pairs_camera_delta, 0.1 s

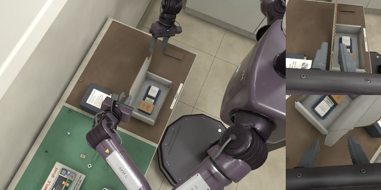R 63 -206 1277, -26 75 61, -80 18 -57, 51. L -68 9 1141, 29 -48 83, 91 40 -10, 20. Base. Camera 1345, 5 -35 -94

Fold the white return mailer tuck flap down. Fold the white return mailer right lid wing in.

R: position x=-7 y=-9 z=+2 rotation rx=-3.6 ry=+11.7 rz=+9.6 | L: position x=+0 y=+0 z=+0 | base forward=+0 left=+0 turn_left=+0.0
